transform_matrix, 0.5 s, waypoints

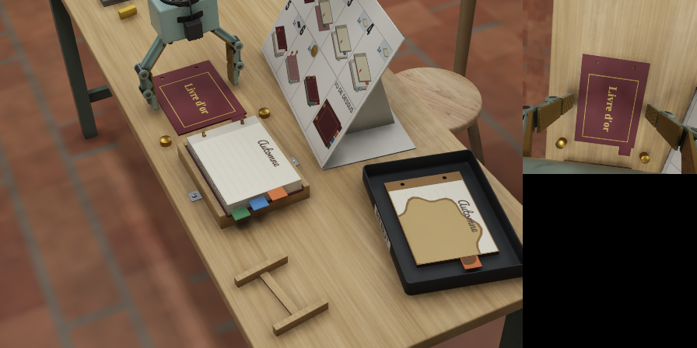R 824 -654 12, 0 0 -100, -100 0 0, 166. Camera 1245 753 1130, -27 -68 -68, -91 41 -5
matrix: -0.001 -1.000 0.001 0.824 -1.000 0.001 0.002 -0.654 -0.002 -0.001 -1.000 0.012; gripper: 0.166

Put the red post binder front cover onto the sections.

matrix: 0.002 -1.000 0.002 0.824 -1.000 -0.002 0.002 -0.654 -0.002 -0.002 -1.000 0.010; gripper: 0.137
